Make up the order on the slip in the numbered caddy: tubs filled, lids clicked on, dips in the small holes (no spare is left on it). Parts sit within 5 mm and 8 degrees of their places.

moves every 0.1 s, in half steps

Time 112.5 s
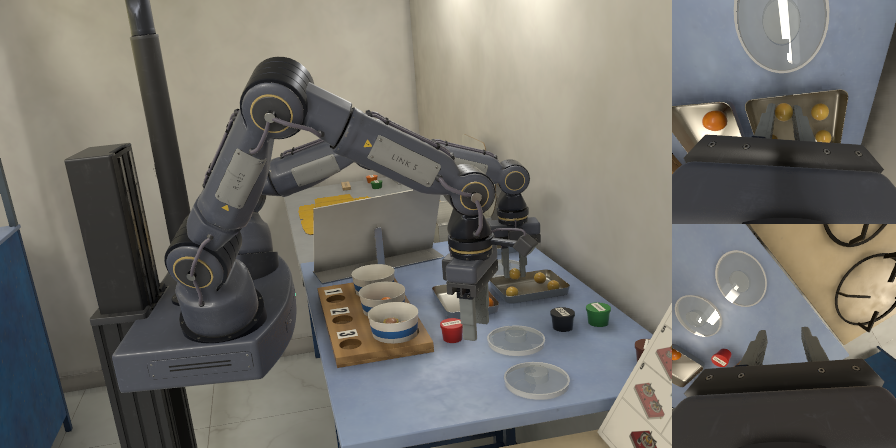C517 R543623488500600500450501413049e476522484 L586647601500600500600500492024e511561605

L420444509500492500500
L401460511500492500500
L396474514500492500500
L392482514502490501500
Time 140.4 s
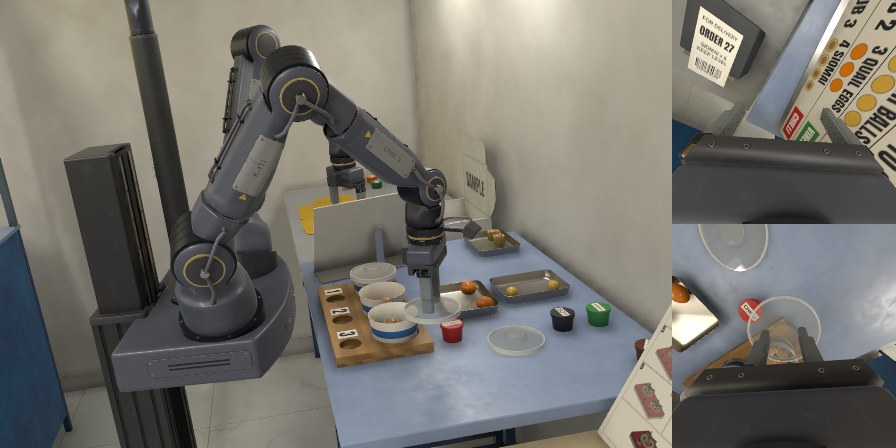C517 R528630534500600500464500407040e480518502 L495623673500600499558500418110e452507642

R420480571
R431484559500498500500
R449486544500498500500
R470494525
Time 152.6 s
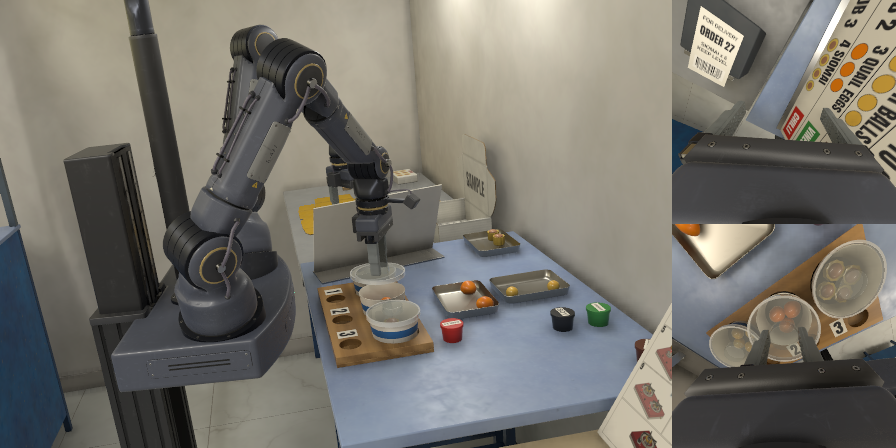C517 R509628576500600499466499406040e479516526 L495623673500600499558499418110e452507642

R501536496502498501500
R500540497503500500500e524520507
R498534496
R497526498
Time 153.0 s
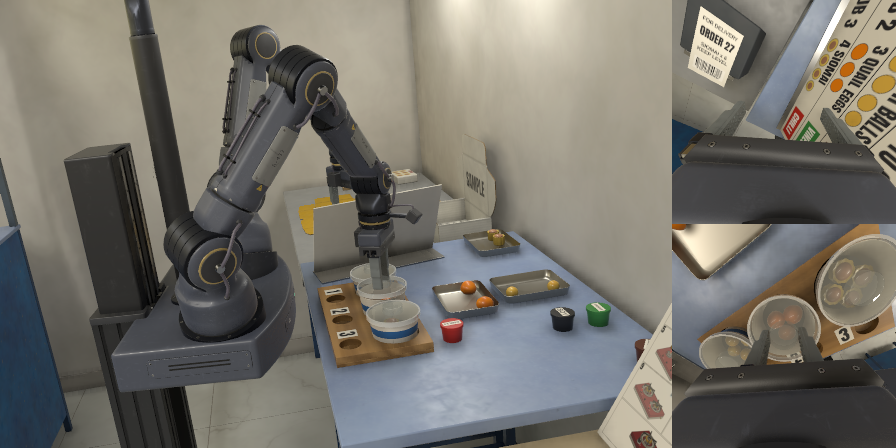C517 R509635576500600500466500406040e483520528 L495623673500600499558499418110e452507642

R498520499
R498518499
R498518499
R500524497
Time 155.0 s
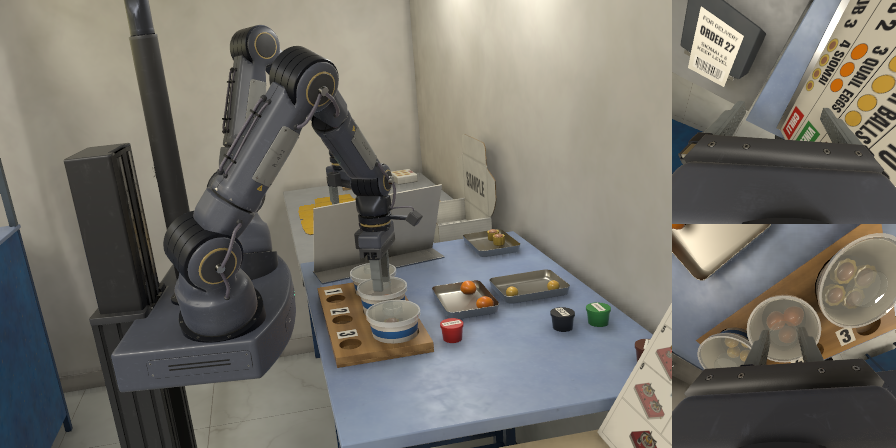C517 R509636576500600500466500406041e484520529 L495623673500600499558499418110e451507642

R497512498500502500508
hold
hold
hold
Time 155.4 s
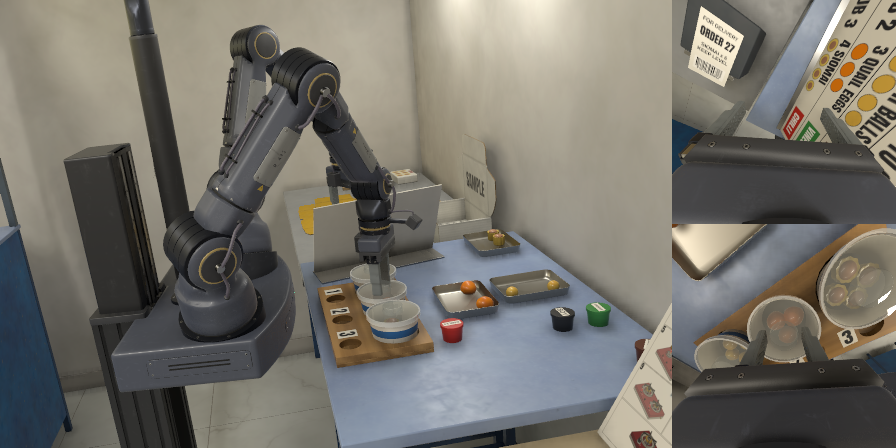C517 R509638576500600500466500406050e485521530 L495623673500600499558499418110e452507642

hold
hold
hold
R500478500
R500456500
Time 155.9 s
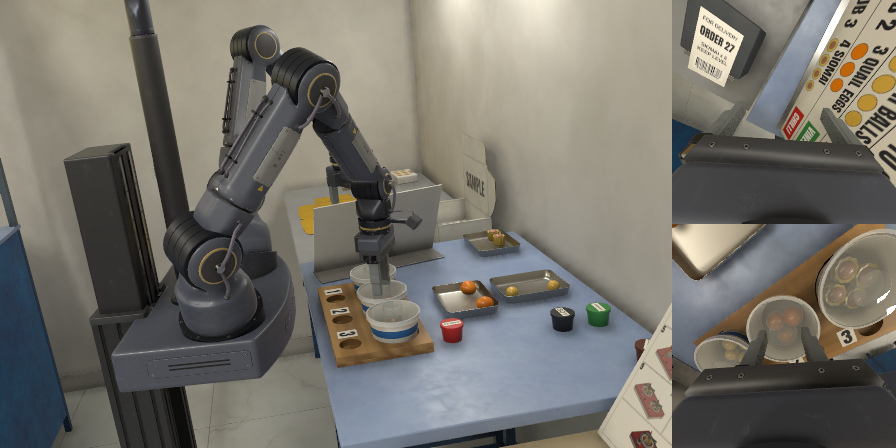C517 R509637576500600500465500406049e484520529 L495623673500600499558499418110e452507642

R500448500
R497456498500498500500
R498474499
R498490499
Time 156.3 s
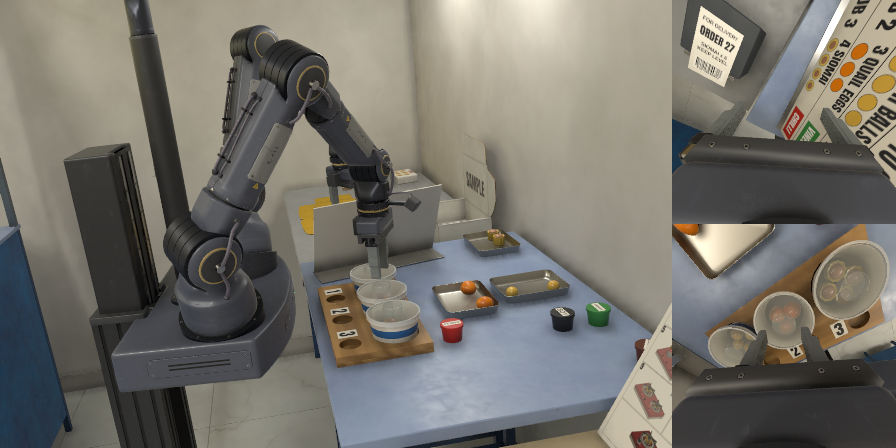C517 R509628576500600500466500406049e480517525 L495623673500600499558499418110e452507642

hold
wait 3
R498500496
hold
hold
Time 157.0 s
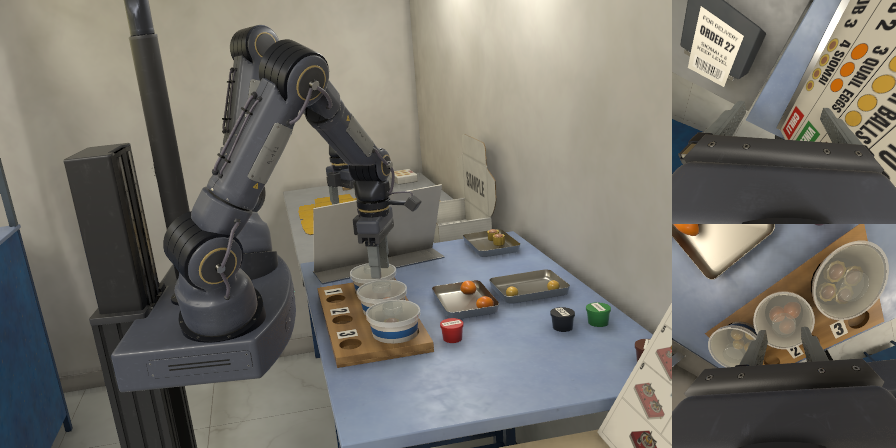C517 R509628576500600500466500406049e480517525 L495623673500600499558499418110e452507642

hold
B500498504
B500493516
B500484534
B500477551
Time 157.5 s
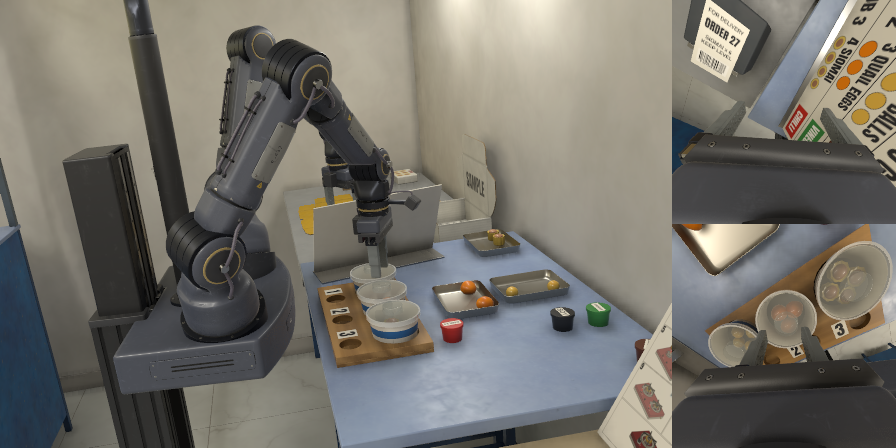C517 R509628577500600500470500405049e482517525 L491623674500600499561499421110e448507640

B500471563
B500469568
B500468569
B500471564
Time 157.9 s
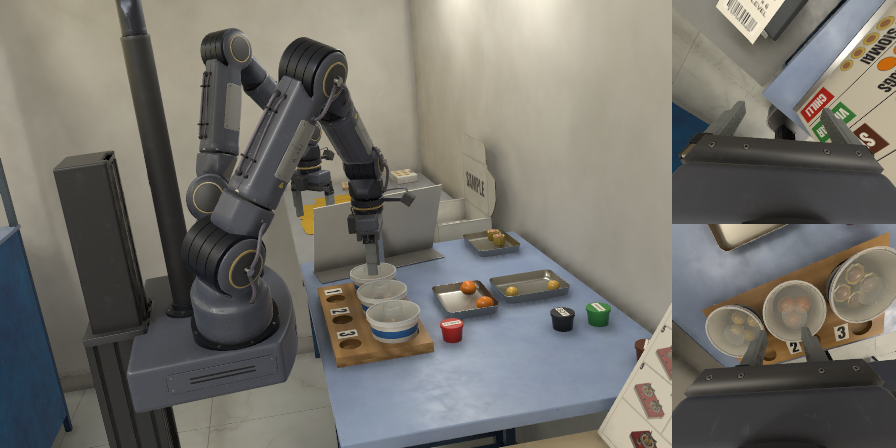C517 R506628582500600500489500401049e489517526 L470623673500600499575499434110e435507633

B500476553
B500483538
B499491521
hold
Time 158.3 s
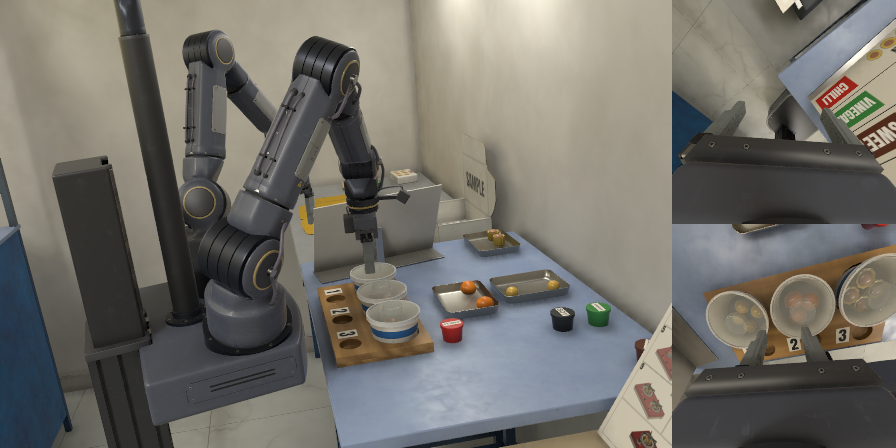C517 R504628584500600500500500400049e494517527 L457623671500600500582500443110e427507627

hold
hold
L500498497
hold
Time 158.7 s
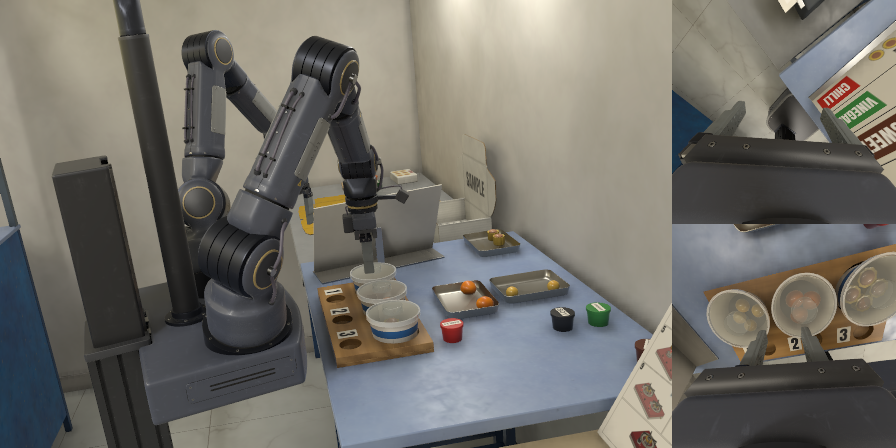C517 R504628585500600500500500400049e494517527 L457623671500600499582499443110e427507627

hold
hold
R528502488501498498506
R561506477502494497500
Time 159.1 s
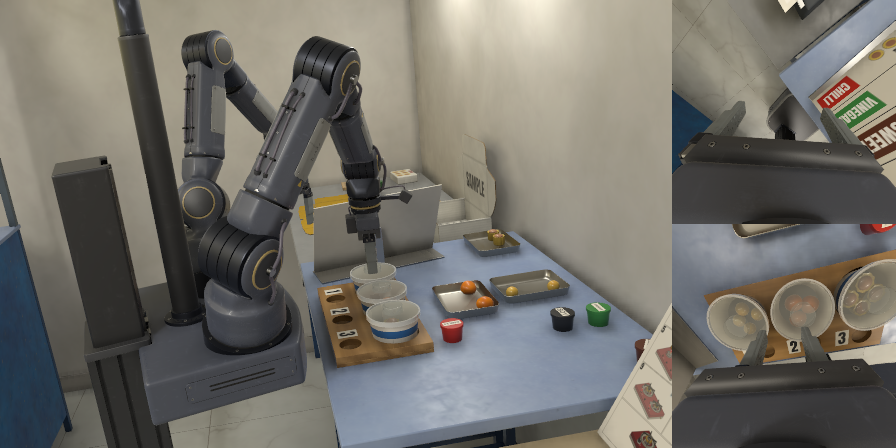C517 R507629583501600500501500400049e494517527 L457623671500600499582499443110e427507627

R587508468502492497500
R599508465502492494500
R605508460502492494500
R605508460502490494500
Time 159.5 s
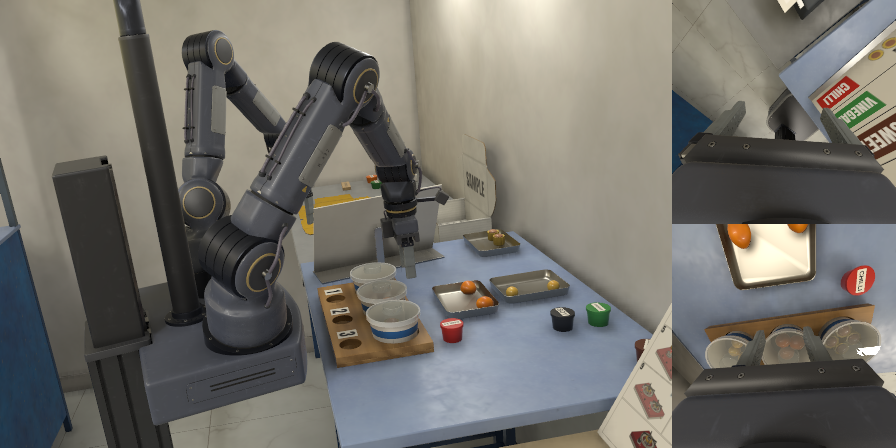C517 R527630577504600502507502400055e501520521 L457623671500600499582499443110e427507627

R607510461502490494500
R604510461502490494500
R604510461500490493500
R604508461500490493500
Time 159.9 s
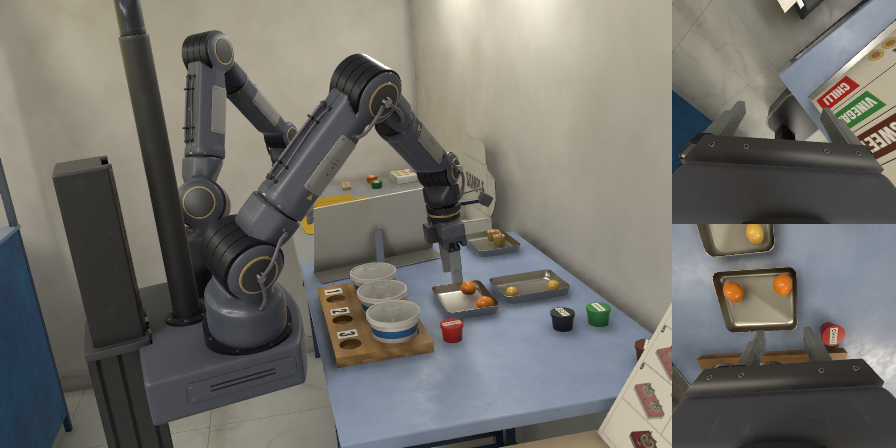C517 R549633569507600503515502401055e509526516 L457623671500600499582499443110e427507627

R603508463502492494500
R605510460503492492500
R603510463501490491500
R604508461500490493500e541550480
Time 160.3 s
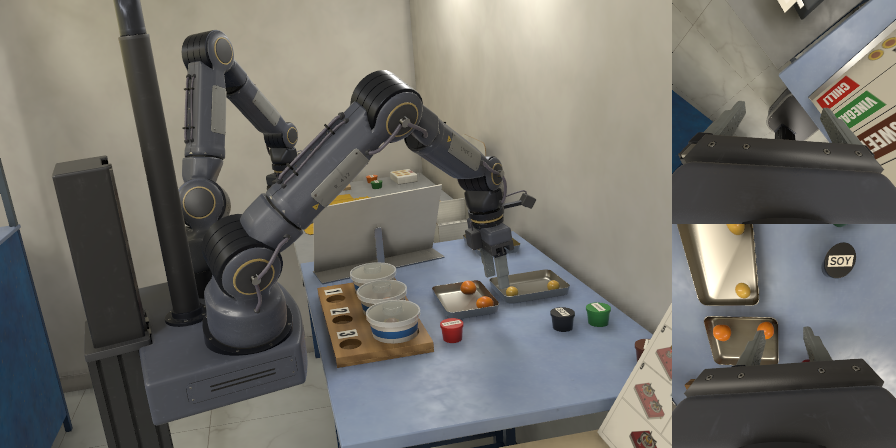C517 R571635562512599505522502402055e516533513 L457623671500600499582499443110e427507627

R604508461500490493500
R607510461502492494500
R604508464502492494500
R603508463500490493500
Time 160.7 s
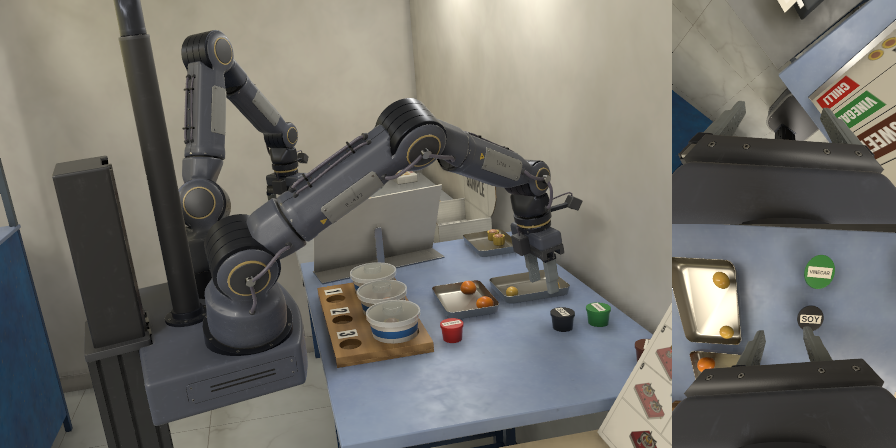C517 R593637554515599506528502404055e524545510 L457623671500600499582499443110e427507627

R603508463500490493500
R600508463500492493500
R587508468500494493500
R561504477500494493500
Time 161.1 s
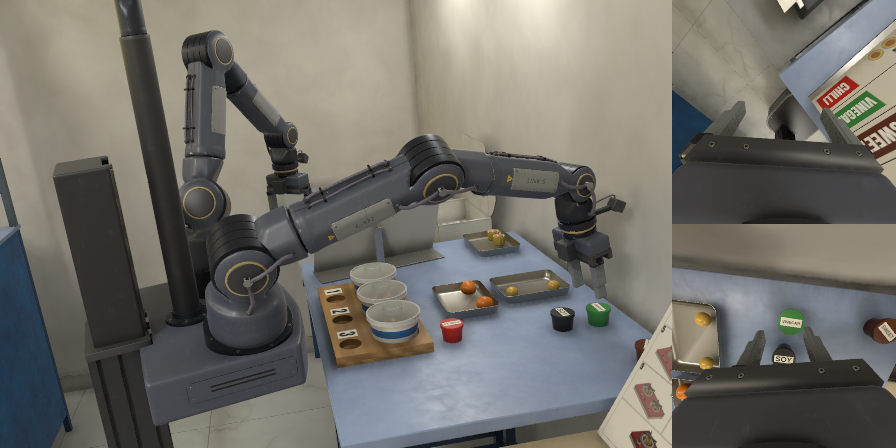C517 R611639548518598507533501406055e531560511 L457623671500600500582500443110e426507627

R533500489
hold
hold
hold
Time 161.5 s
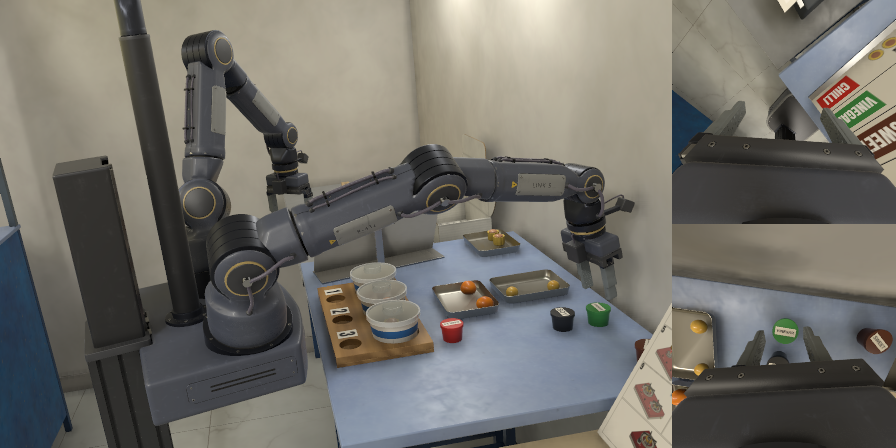C517 R614639547520598507534500406055e532565513 L457623671500600499582499443110e426507627

hold
hold
hold
R497496500
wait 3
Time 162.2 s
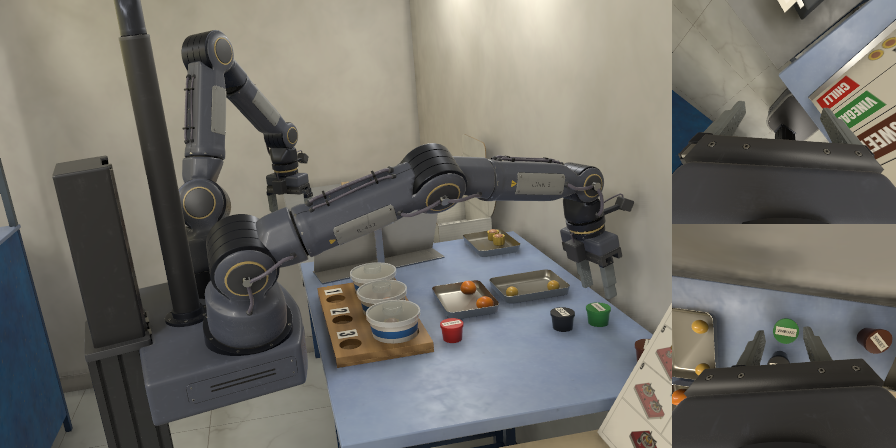C517 R614639547520598507534500406055e532564513 L457623671500600499582500443110e427507627

R496524495
R495548494
R495558494
R498548496
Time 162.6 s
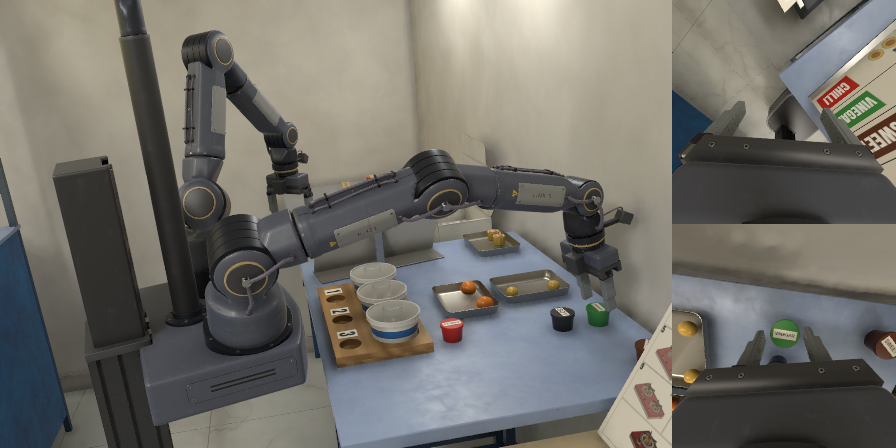C517 R614646546520598507534500406055e533567512 L457623671500600499582500443110e427507627

R497530498
hold
hold
R498496499502500501486
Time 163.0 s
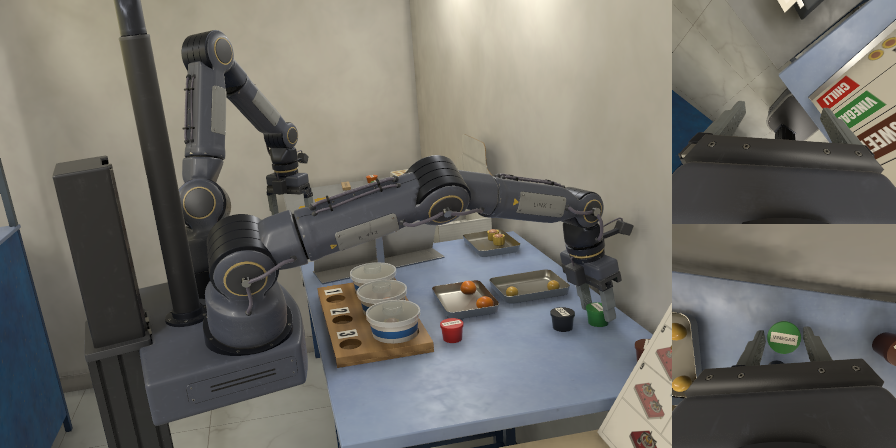C517 R614650546520598507534500406055e533569512 L457623671500600499582500443110e426507627

R498498499
R497498498500500500500
hold
R498498499
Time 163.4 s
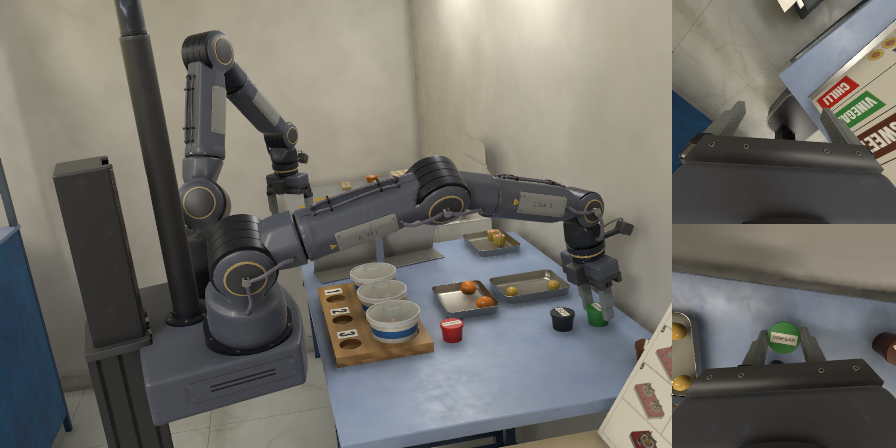C517 R614650546519598507534500406045e533569512 L457623671500600499582499443110e427507627

hold
hold
hold
R497462498
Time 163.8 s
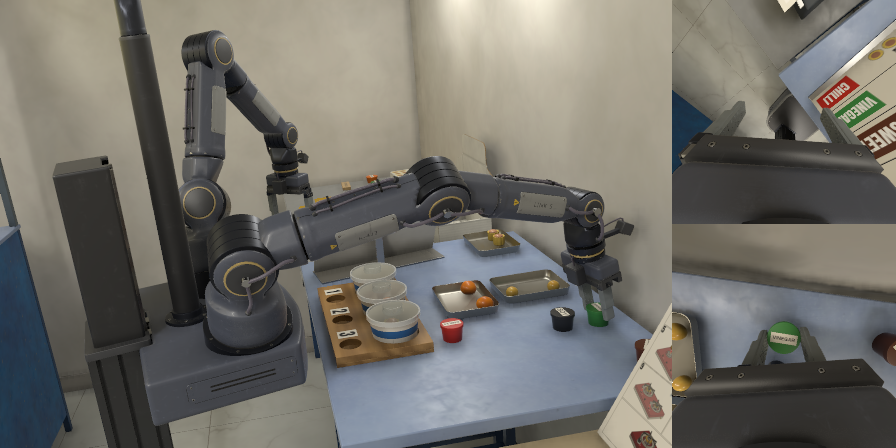C517 R614650546519598507534500406044e533570512 L457623671500600499582500443110e427507627

R496426499
R490394500
R473392503
R444412509
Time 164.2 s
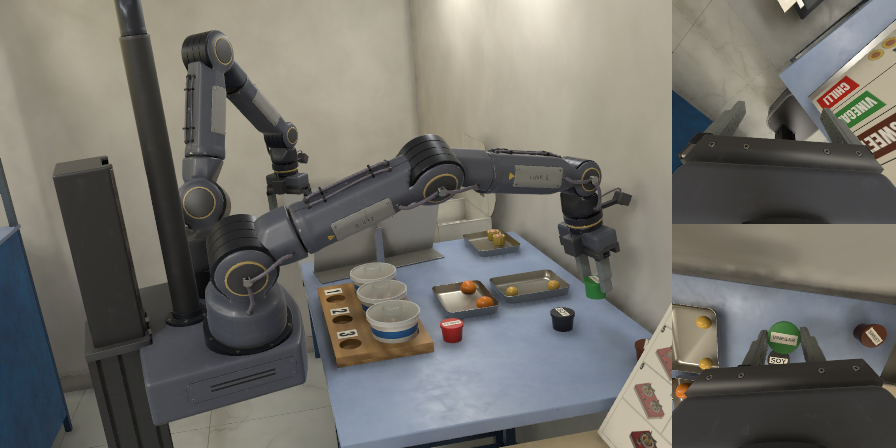C517 R612633546520598507534500406044e530558511 L457623671500600499582500443110e426507627

R412438516e458398465
R390470517
R384488518
R380498520
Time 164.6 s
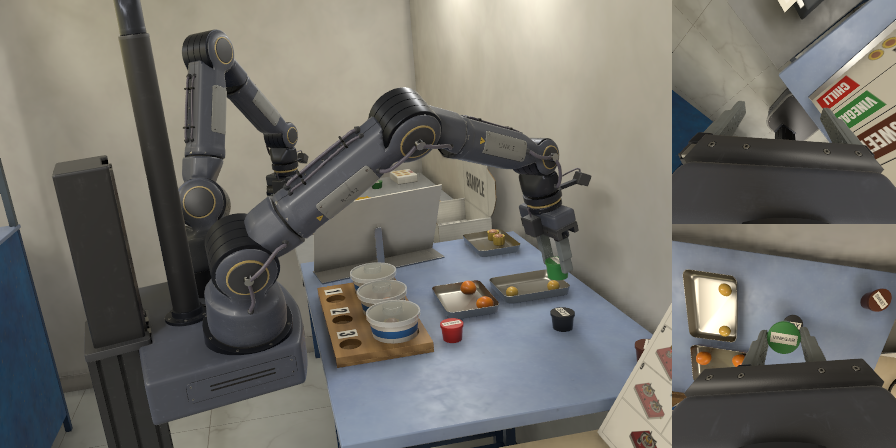C517 R592625550520598507534500406044e520538504 L457623671500600499582500443110e427507627

R379498522
R379498522
R381498518
R381498518
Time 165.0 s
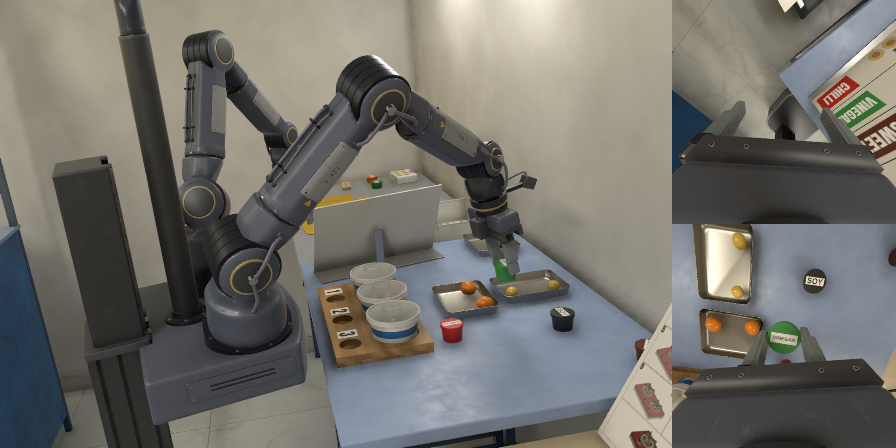C517 R568625554520598508534500406044e509525503 L457623671500600499582500443110e427507627

R381498518
R383498519
R382498521e458470504
R380498520
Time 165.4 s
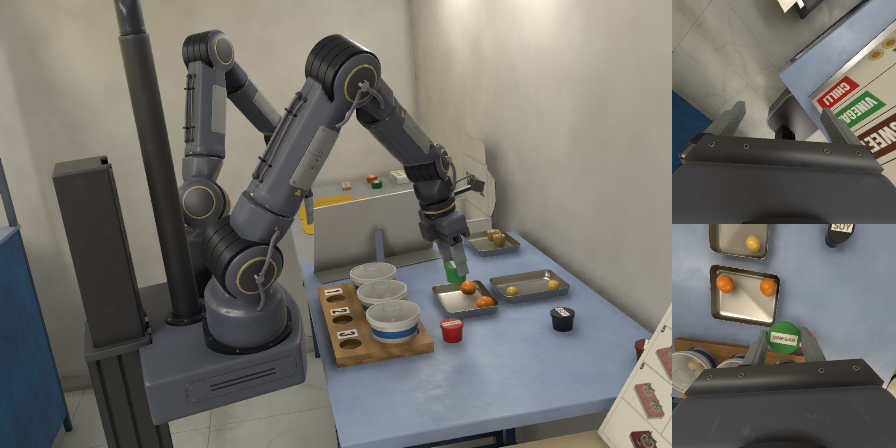C517 R544624559520598508534500406044e499516504 L457623671500600499582500443110e427507627

R383498519
R382496521
R382498521
R383498519
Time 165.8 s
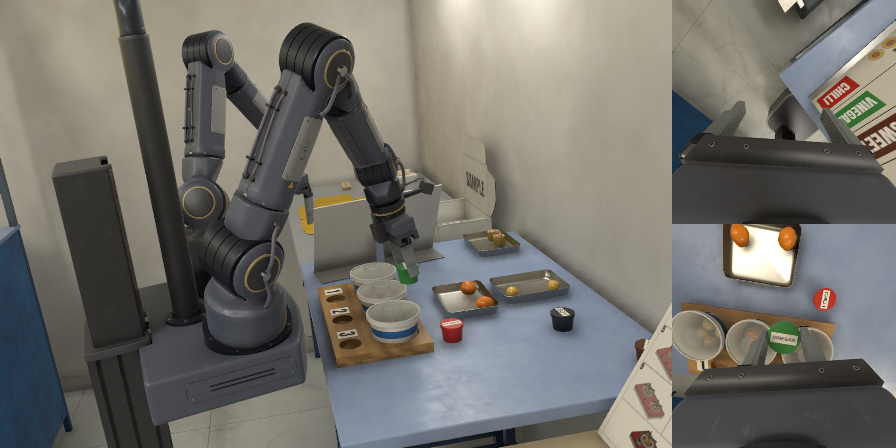C517 R520624563520598508534500406044e490511506 L457623671500600499582500443110e427507627

R381498518
R380500520
R386510519
R405540516
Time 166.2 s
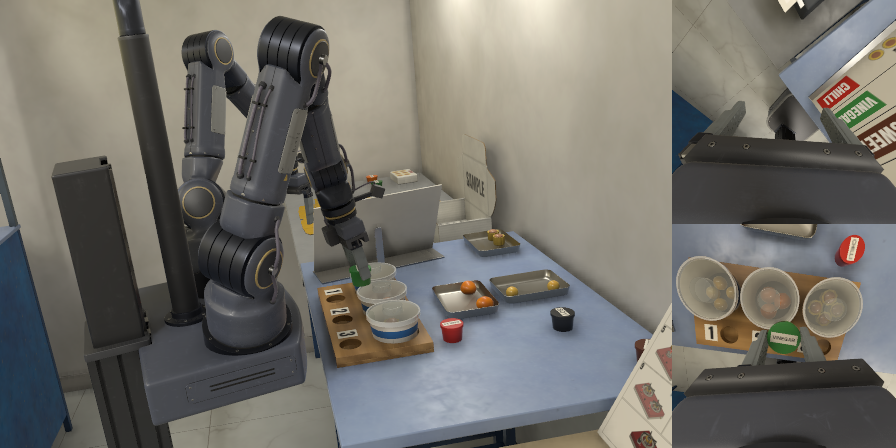C517 R497625567520598507534500406044e482508512 L457623671500600499582500443110e427507627

R427570512
R460580504499500502500
R483570500e498526585
R495542497
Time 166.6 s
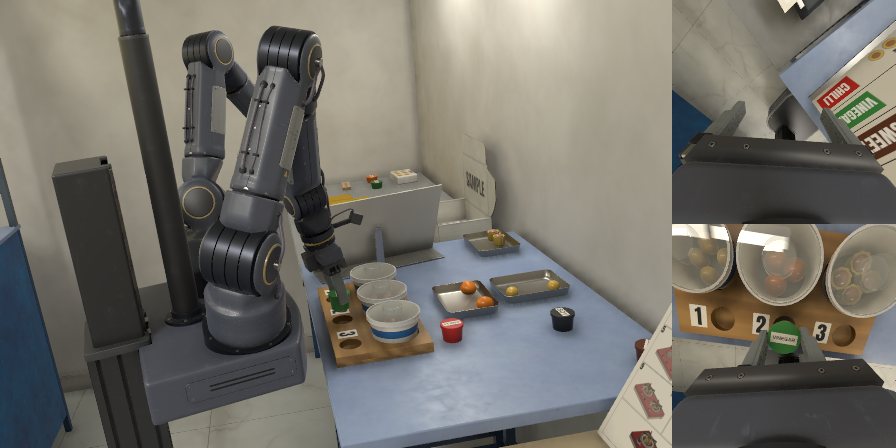C517 R487639569519598507534500406044e480511531 L457623671500600499582499443110e427507627

hold
hold
hold
hold
hold
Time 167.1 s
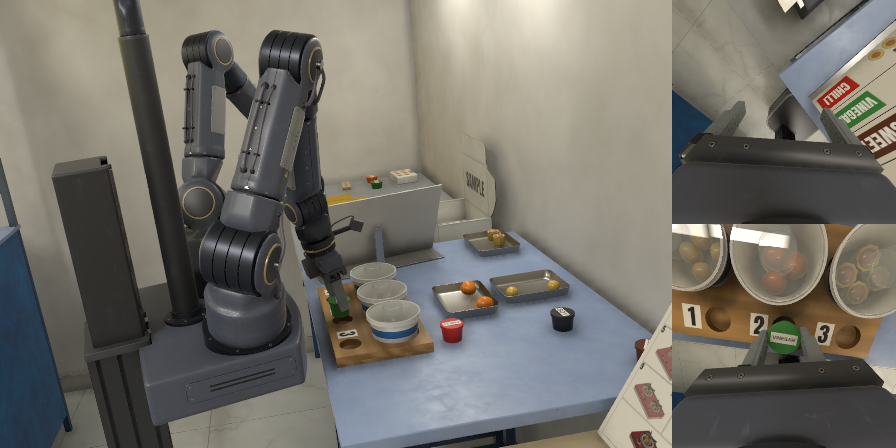C517 R487641568519598507534500406044e479512533 L457623671500600499582499443110e427507627

R501500498
hold
R501500498
hold
hold
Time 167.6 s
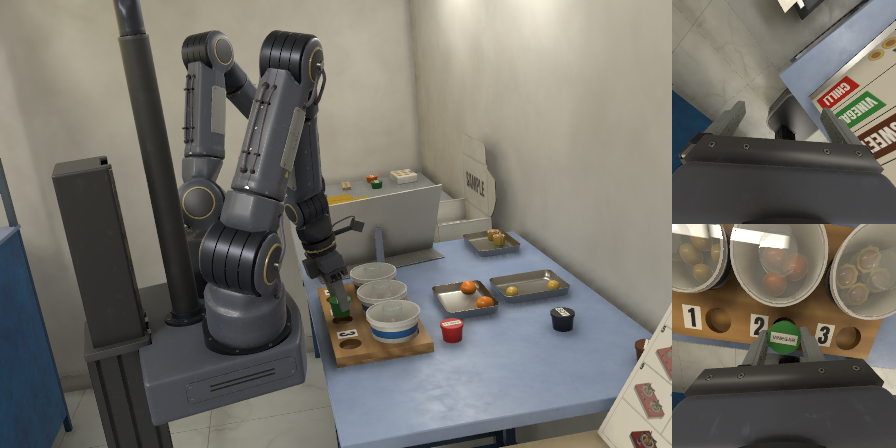C517 R487641569519598507534500406044e480512533 L457623671500600499582499443110e427507627

hold
R500512497
R498526499
R498534499
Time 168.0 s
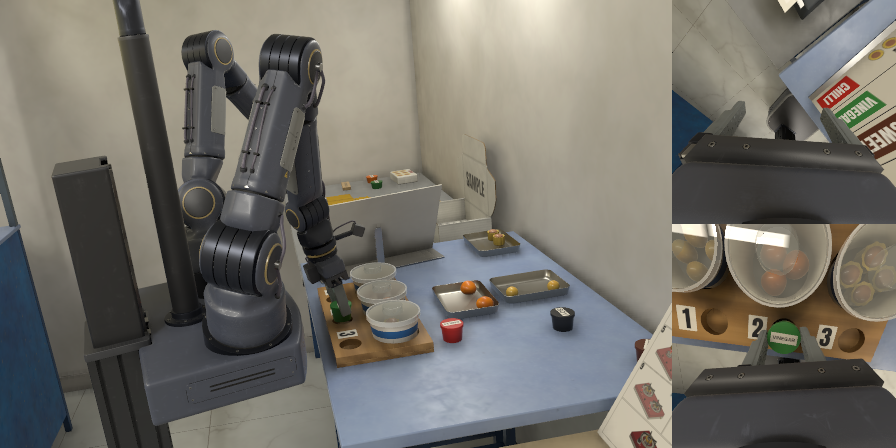C517 R487645569519598507534500406044e479513537 L457623671500600499582499443110e427507627

R498530499501500498510
R500518497503500500508
hold
R500498497500500500500
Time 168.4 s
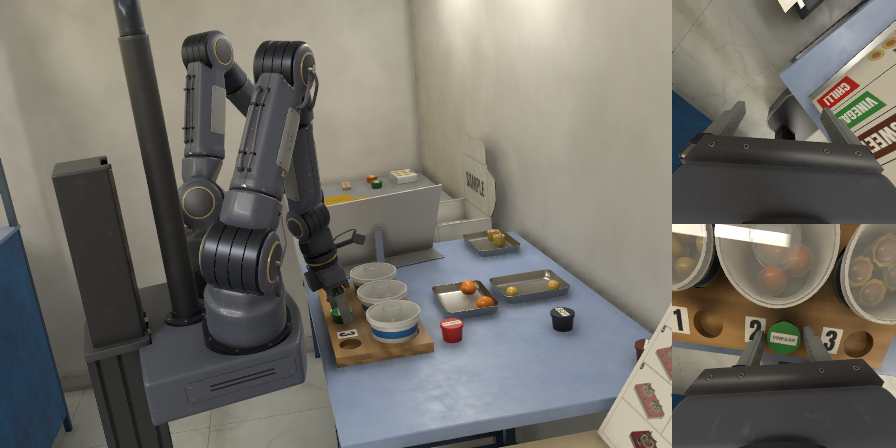C517 R487648569519598508534501406054e476515543 L457623671500600499582499443110e427507627

hold
hold
hold
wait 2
R501464498
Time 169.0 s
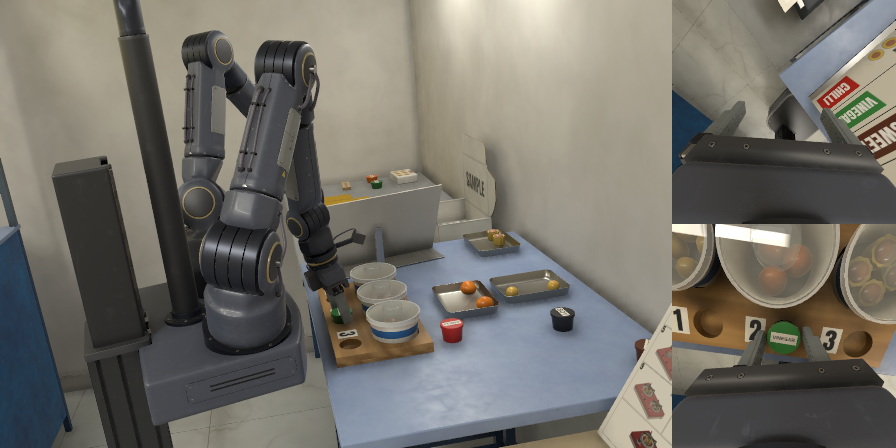C517 R487648569520598507534500406052e476515543 L457623671500600499582499443110e427507627

R508428496500500500503
R526406484500500503500
R546412474498500506500
R573436464497500508500
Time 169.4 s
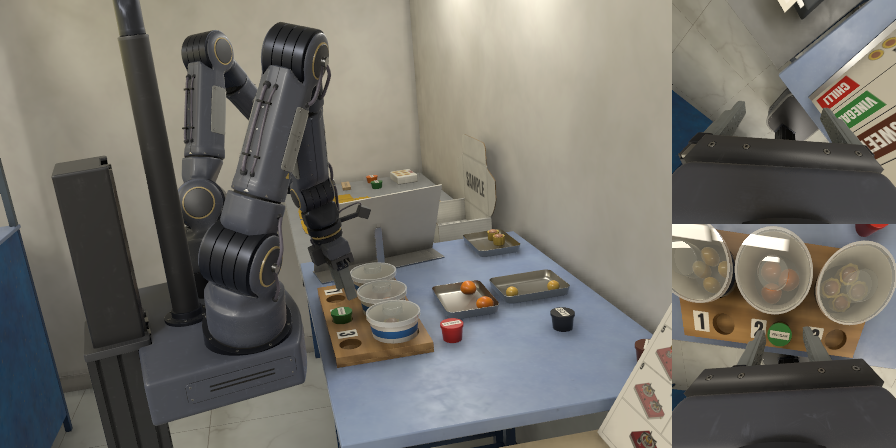C517 R492632567518598507534501406056e483509519 L457623671500600499582499443110e427507627

R593464456496500509500
R604492451496500512500
R607508451496500512500
R604518451496500509500
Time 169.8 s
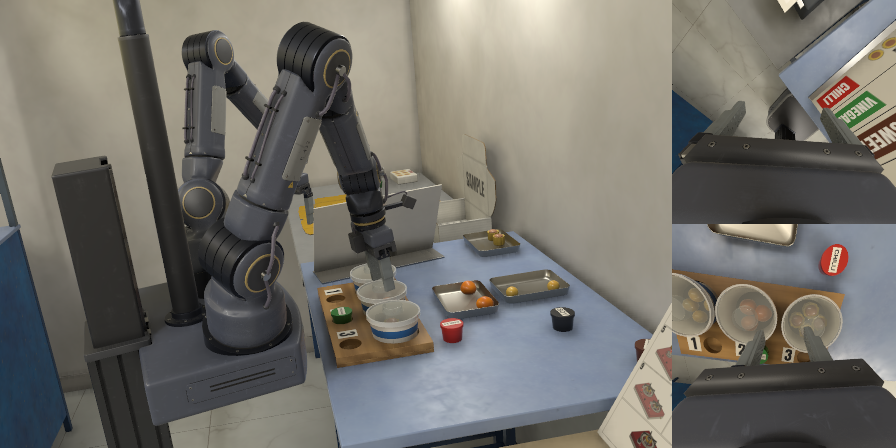C517 R512628558510599505534501406055e492512505 L457623671500600499582499443110e427507627

R603522453496500509500
R603526453496500509500
R603530453496500509500
R578536463497498508500
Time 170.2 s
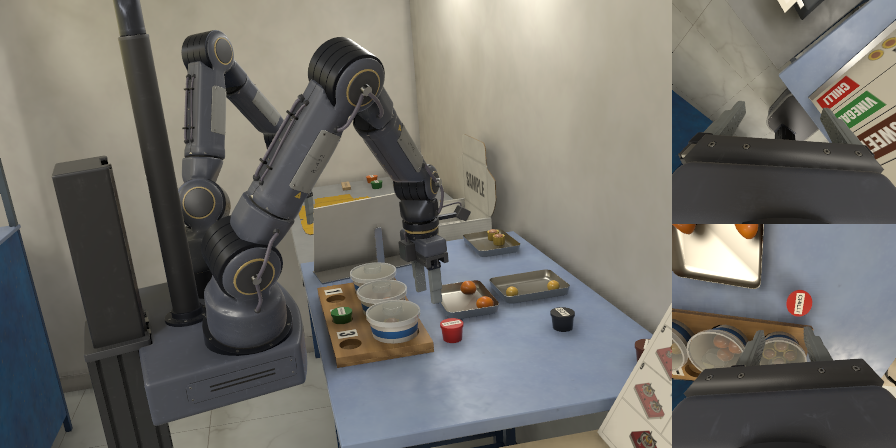C517 R534634548502600502534501406055e503519501 L457623671500600499582499443110e427507627

R553538474497498505500
R527526487
hold
hold
